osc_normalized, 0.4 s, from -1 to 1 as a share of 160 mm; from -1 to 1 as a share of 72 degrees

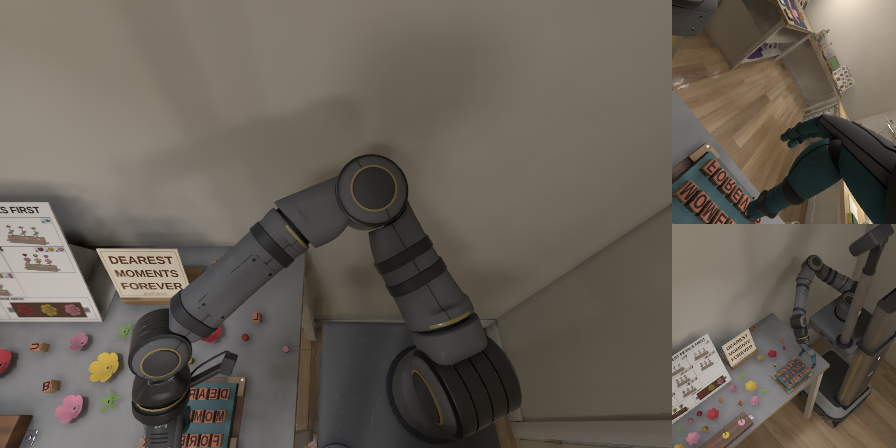R -21 398 159, -2 22 -98, -100 -2 2, 77, tips 13 -5 105, 20 84 106, 6 84 106. Base. Head 1 57. Camera 9 161 736, 54 1 -84, 1 -100 0

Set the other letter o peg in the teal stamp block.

[0.003, 0.001, 0.036, 0.000, 0.000, 0.000, -1.00, 0.000, 0.000, 0.000, 0.001, 0.021, -0.009, 0.000, 0.000, 0.000, 0.000, 0.000, 0.000, 0.000, 0.000]
